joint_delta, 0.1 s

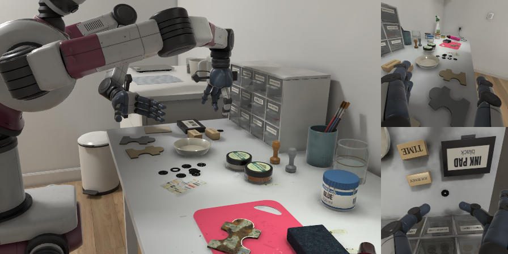R joints 140 10 70 65 -69 -82 -39, 749 -43 822, 1 0 -100, 0 100 0, 55, tips 0 -37 137, 23 102 130, 0 35 139, -23 102 130. L joints 148 24 30 143 -57 53 54, 479 -47 830, 28 -94 -18, -96 -29 5, 126, tips 0 76 145, 23 -74 147, 0 -74 147, -23 -74 147. Torso joints 32. Camera 298 -1119 1128, 29 91 -30, 95 -31 0

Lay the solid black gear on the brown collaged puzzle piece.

R477489486486498517490505t500497500i500500500m500503500r500502500 L499500500499499500500500
